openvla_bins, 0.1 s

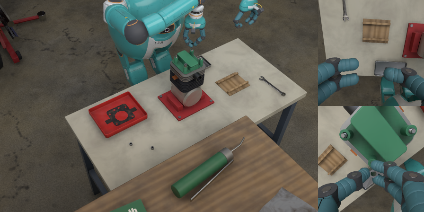R 155 -284 1648, 0 67 74, -99 -9 8, 1, tips 0 -10 145, 12 8 147, -12 9 146. L 395 -374 1692, 1 67 74, -84 41 -36, 32, tips 0 25 129, 12 -24 130, -12 -24 130. Base. Camera 1374, -1 -66 -75

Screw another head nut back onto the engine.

128 129 129 128 128 128 0 128 128 128 128 128 128 128 128 128 128 128 128 128 128 128 64 128 128 128 128 128 128 128 128 128 128 128 128
